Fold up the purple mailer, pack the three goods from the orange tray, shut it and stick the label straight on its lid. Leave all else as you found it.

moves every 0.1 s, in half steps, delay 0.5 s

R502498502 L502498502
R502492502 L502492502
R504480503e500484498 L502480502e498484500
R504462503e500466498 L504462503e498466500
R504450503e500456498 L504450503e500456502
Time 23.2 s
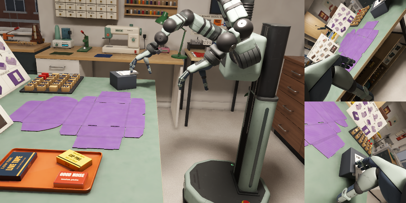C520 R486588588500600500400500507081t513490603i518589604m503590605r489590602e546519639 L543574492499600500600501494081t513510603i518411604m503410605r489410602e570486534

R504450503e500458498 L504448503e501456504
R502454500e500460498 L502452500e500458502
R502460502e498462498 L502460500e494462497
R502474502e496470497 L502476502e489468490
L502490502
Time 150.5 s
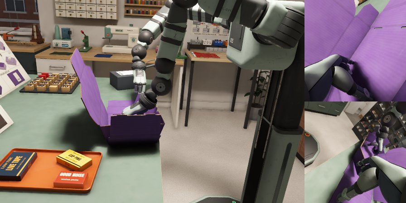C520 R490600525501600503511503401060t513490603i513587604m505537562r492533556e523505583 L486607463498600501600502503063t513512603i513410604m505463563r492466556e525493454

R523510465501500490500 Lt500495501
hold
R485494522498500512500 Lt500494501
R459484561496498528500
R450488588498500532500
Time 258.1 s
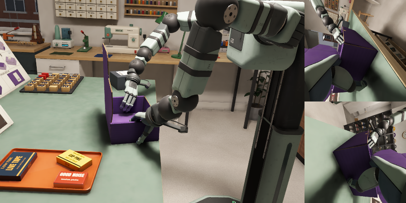C520 R477607504463590476524484404023t511523603i517559604m503559605r489560602e522524581 L492604444456590500531515406036t513485605i518436606m504437605r489436602e536503403

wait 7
R504516503t500504500i500497500m500497500r500498500 L504514497494502501500t500498500i500503500m500502500r500502500
R504508503t500506500i500495500m500494500r500495500 L504508499t500495500i500506500m500505500r500505500
R502500502t500506500i500494500 L504502501496504501500r500505500
R502494502502500502500t500506500i500494500m500494500r500495500 L504496503t500495500i500506500m500505500r500505500
R502488502t500505500i500494500m500494500r500495500 L503492504498504502500t500495500i500506500m500505500r500505500
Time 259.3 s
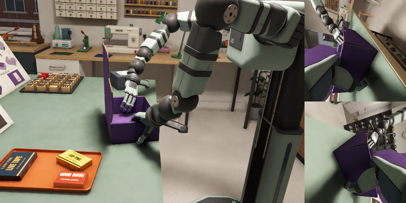C520 R477607503463590476524484404035t512515605i518563605m503563606r489563602e522524581 L492604444456590500531515406036t513485605i518436606m504437605r489436602e536503403

R504484503t500505500i500494500m500494500r500495500 L505488505t500495500i500506500m500505500r500505500
R504488503500498502500t500505500i500494500m500494500r500495500 L505490505498502502500t500495500i500506500m500505500r500505500
Rt500505500i500494500m500494500r500495500 L504496503t500495500i500506500m500505500r500505500
R502498502t500505500i500494500m500494500r500495500 Lt500495500i500506500m500505500r500506500
Rt500506500i500497500m500499499r500495500 Lt500494500i500502500m500506500r500501500
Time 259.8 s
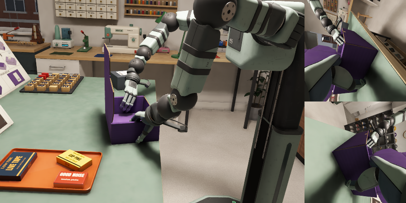C520 R477606504463590477524485404020t513523605i518555606m503555606r489557602e522522582 L492604444456590500529514405023t513479605i518444606m504443605r489443602e536501403

R500500502t500506500i500499500r500499500 Lt500494499i500500499m500506499
Rt500504498i499496498m501496498r500498499 L502500498t500494499m500500499
R499496504500502500500t501508497i499492497m501493498r501497499 L498496500500502500500t500498499i500504499m500502499r500502499
R499492508500504500500t501512495i499489496m501492498r501496498 L492492503500504500500t500494498i499507498m500504498
R496492516500508500500t501513495i500491497 L481492509500508500500t501490496i499511497m500507497
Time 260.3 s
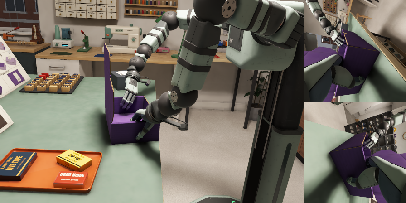C520 R477604504462590477525485404007t513529605i518549606m503549607r489551603e522521582 L492602445456590500528513405009t513472605i518451606m504450606r489449603e536500404

R493494523500512500500r500497499 L470494514500510500500t501488496m500507497
R490496529500518500500r500498499 L457498518500514500500r501502499
R488498533500520500500 L448500523500518500500
R485500536500522500500 L442500527500522500500
R485500536500522500500e515510524 L440500528500522500500
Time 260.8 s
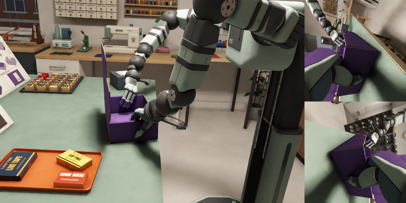C520 R477603505462590478522486404005t513530605i518547606m504549606r490550602e522520583 L490601446456590501524513404006t513469604i518452605m504450606r489448602e536499405

R485500534500522500500e511512520 L442500527500522500500
R488502531500522500500 L446502527500520502500
R491502525500518500500 L455502520500516502500
R493502519500514500500 L466502516500512500500
R496506514 L479504509500508500500
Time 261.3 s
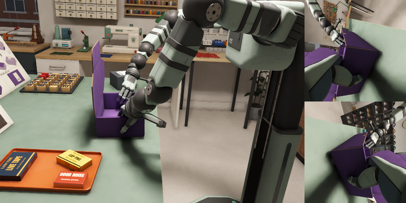C520 R473603513459590485505486401005t513530604i519547606m504549606r489551602e525520589 L476601452457590508508513401005t513469604i518452606m504451605r490449602e530503412

R499506508500504502500 L489506505
R501504504
L502504498500500500500
hold
hold
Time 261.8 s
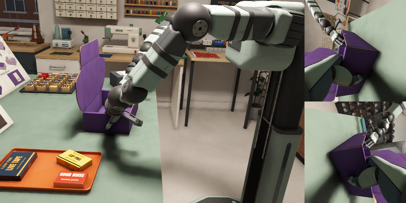C520 R470604519457590491492486401005t513530604i519547606m504549606r489551602e527521592 L465602458458590514495513401005t513469604i518452606m504451606r490449602e527512418

Rt501509497i499494498m500495498r500498499 Lt501491497i500507498m500504499r500501500
Rt500503499i500498499m500498499r500499500 L502502498t500497499i500502499m500501499r500501500
Rt500499500i500501500m500501500r500501500 Lt500501500i500499500m500499500r500499500
hold
Rt500499500i500501500m500501500r500501500 L502502498t500501500i500499500m500499500r500499500
Rt500499500i500501500m500501500r500501500 Lt500501500m500499500r500499500
Rt500497500i500503500m500503500r500503500 Lt500503500i500497500m500497500r500497500
Rt500494500i500508499m500507499r500507500 Lt500507500i500492499m500493499r500493500
Rt500491500i500511499m500509499r500509500 Lt500510500i499488499m500491500r500490500
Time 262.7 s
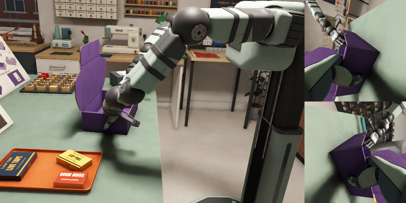C520 R470604519456589491491486401008t513529604i519549606m504550606r489551602e527522592 L464602458458590514494513401007t513470604i518451606m503449606r490448602e527514419

R502498498t500488500i499511499m500510499r500510500 Lt500512500i499488499m500490500r500490500
Rt500488500i499510500m500510499r500510500 Lt500512500i500489500m500490500r500489500
Rt500487500i499510500m500510500r500511500 Lt500512500i500491500m500489500r500488500
Rt500488500i500511500m500511500r500512500 Lt500512500i500490500m500489500r500487500
Rt500488500i500511500m500511500r500513500 Lt500512500i500489500m500488500r500488500
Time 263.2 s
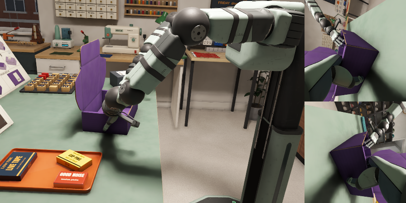C520 R470605519456590491491486401016t513525604i519554605m504555606r489556602e527522592 L464603458458590514494513401017t512474604i518446605m503444605r490443602e527514419

Rt500488500i500511500m500512500r500512500 Lt500512500i500489500m500488500r500489500
Rt500488500i500510500m500512500r500512500 Lt500512500i500491501m500488500r500491500
Rt500488499i500511500m500512500r500510500 Lt500511500i500493501m500491500r500490500
Rt500491499m500510500 Li500495500r500494500
Ri500506499r500504499 Li500496500r500498500
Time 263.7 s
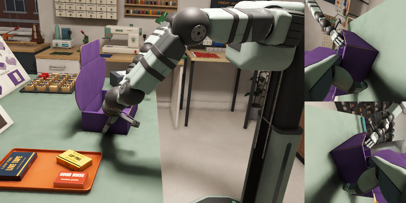C520 R470604519456590491491486401050t513508605i518571605m504570605r489573603e527522592 L464603458458590514494513401050t512492605i517429605m503428606r490425602e527514419

Ri500503499 Lr500502500
hold
hold
hold
hold
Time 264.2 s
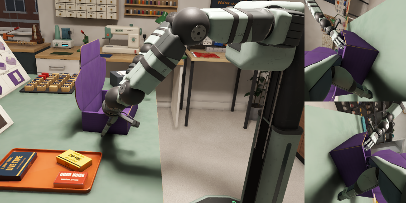C520 R470604519456590491491486401081t512491604i518587605m504588606r489588603e527522592 L464602458458590514494513401080t512507604i518416606m503414606r490411602e527514419

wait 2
R502494500500500498500 L502494500
R504470501503500492500 L504474503497500494500
R508440499506500485500 L508446503492500487500
R522412501505504474500 L518420502491498479500
R537398507504510468500 L531410496492494473500
R541396524498520471500e528442534 L535408478496486473500
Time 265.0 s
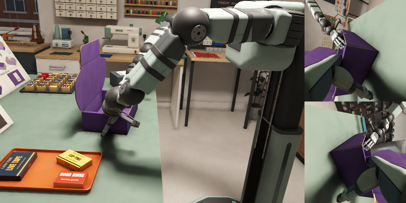C520 R470604519457590491491486401081t512490603i518588605m504589606r489590602e527522592 L464602458458590514494513401081t512508604i518414605m503414606r490413602e527513419

R541398542493530477500e545458553 L534410460497476475500
R536404559490538483500 L530418443497468477500
R533406567490542487500 L527426433498462482500
R529410570489542490500 L528434423500456484500
R526412574489538492500 L535440420500450486500e565446454
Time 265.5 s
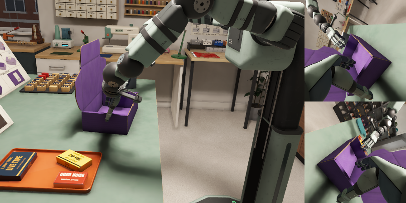C520 R476583521476597495481491402081t513490603i518588605m504589606r489590602e530506596 L470584456475597507501507400081t512508604i518414605m503414606r490413602e530493419

R524416578488534496500 L541450419502446488500e570450457
R519416583488530498500 L547460422501442490500e572454463
R515418587490526499500 L550468426501440492500e570458471
R512420588490524501500 L552472428501440494500
R512422588490524501500 L552476428501440494500
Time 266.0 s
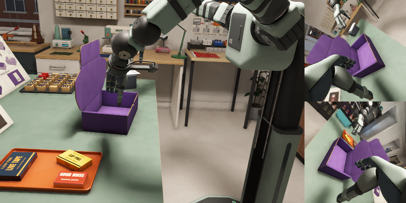C520 R484559538485599492447485417081t513490603i518588605m504589606r489590602e550499613 L478565438490600500538504408081t512508604i518414605m503414606r490413602e544475410

R513428581492524501500 L550476432501444494500
R509452550496516501500 L532484456501464496500
R504482519
hold
hold
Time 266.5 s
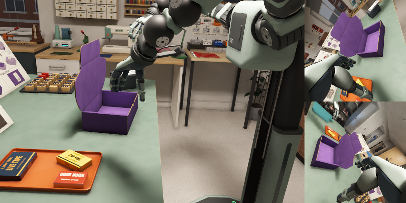C520 R488537561482597485428477434081t513490603i518588605m504589606r489590602e569502623 L491557418497600499581502441081t512508604i518414605m503414606r490413602e564463402

hold
hold
R508496499 L506496501
R506496501 L506496499
R504496501
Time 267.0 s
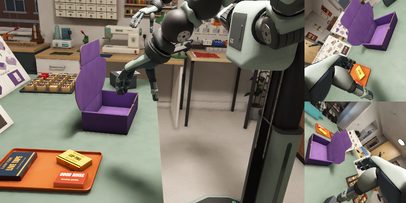C520 R489532567481597485424476440081t512490603i518588605m504589606r489590602e572504624 L495555412499600500589500455081t512508604i518414605m503414606r490413602e569461401

hold
hold
L502500500
B502502499
B510509493
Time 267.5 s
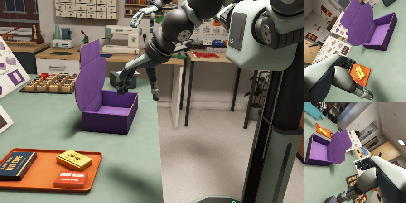C520 R489531568481597485424475440081t513490603i518588605m504589606r489590602e573504624 L495554412499600499589501455081t512508604i518414605m503414606r490413602e570461401

B521519483
B533529474
B540535470
B541536469
B537532472
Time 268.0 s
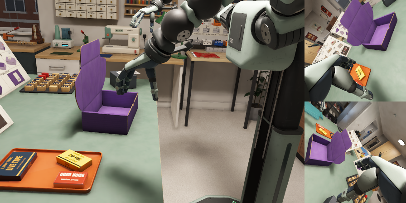C520 R489531568480597485424475441081t513490603i518588605m504589606r489590602e572504623 L494554412499600499589501454081t512508604i518414605m503414606r490413602e567461400

B528525478
B516514487
hold
hold
hold
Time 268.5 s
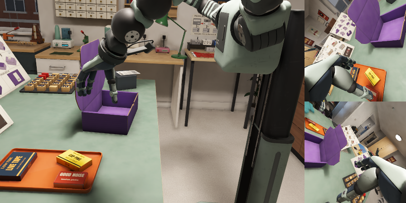C520 R476531560480597488418476449081t512490603i518588605m504589606r489590602e566503609 L465556406500600500584500445081t512508604i518414605m503414606r490413602e539461388

hold
hold
hold
hold
hold
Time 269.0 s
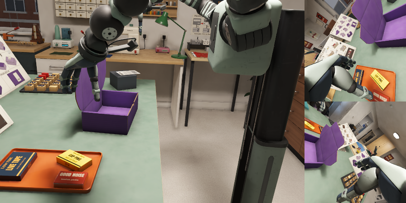C520 R476531562478597487417475451081t513490603i518588605m504589606r489590602e566504606 L462554407499600499582501443081t512508604i518414605m503414606r490413602e533461386

hold
hold
hold
R500508498e498508500 L500510498e496510501
R502524498e498524500 L502524498e498526500
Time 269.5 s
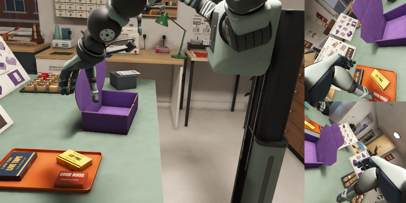C520 R475531561479597488417476451081t513490603i518588605m504589606r489590602e565504606 L460555406499600500582500443081t512508604i518414605m503414606r490413602e533461386

R504540499e498538500 L504538499e498540500
R502550500e500544500 L502548500e494548499
R502550500e500546500 L502552500e492550499
R502546500e498544500 L500548500e494548499
R502542498e498542500 L502542500e498544500
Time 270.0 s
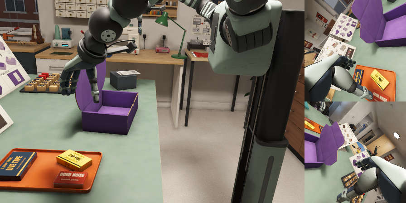C520 R475533561479597488417476451081t513490603i518588605m504589606r489590602e565506606 L460557406499600500582500443081t512508604i518414605m503414606r490413602e532463386

R502540498e498540500 L502540498e498542500
R502538498e498540500 L504538499e498542502
R502530500e496536499 L502530498e504538503
R502514500e496522499 L502514500e506524503
hold
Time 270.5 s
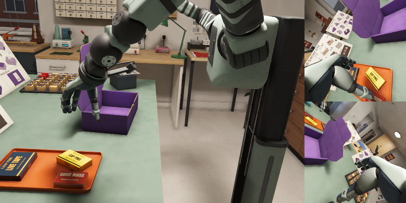C520 R475546561479597488417476451081t513490603i518588605m504589606r489590602e566518606 L460570406499600499582500443081t512508604i518414605m503414606r490413602e532475385

hold
hold
hold
L456508494500482500500
L413514490500464500500
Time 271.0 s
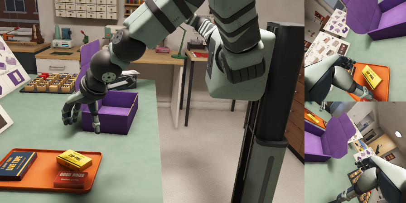C520 R475553561479597488417475451081t513490603i518588605m504589606r489590602e565525606 L460576406499600499582501443081t512508604i518414605m503414606r490413602e533483386

L391518487500456500500
L391518487500456500500
L393516488500456500500
L393516488500456500500
L391516487498456502500
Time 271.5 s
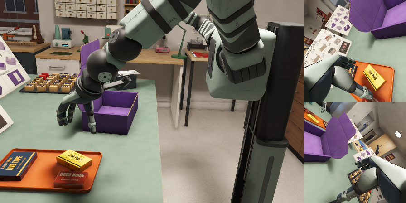C520 R475553561479597488417475451081t513490603i518588605m504589606r489590602e565525606 L452577406499600500589500454081t512508604i518414605m503414606r490413602e526485388

L399514488498460502500
L436508493500474502500
L478502497
hold
hold
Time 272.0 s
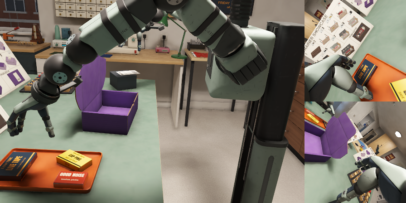C520 R475553561479597488417475451081t513490603i518588605m504589606r489590602e565525606 L423582403501600500600499492081t512508604i518414605m503414606r490413602e507497399

hold
hold
L498502498
L498502498
hold
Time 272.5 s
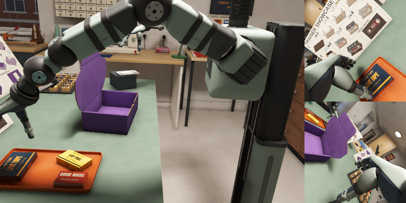C520 R475553561479597488417475451081t513490603i518588605m504589606r489590602e565525606 L414583402500600500600500503081t512508604i518414605m503414606r490413602e502502403

L502500500
hold
hold
L506530497500496500500
L511562495
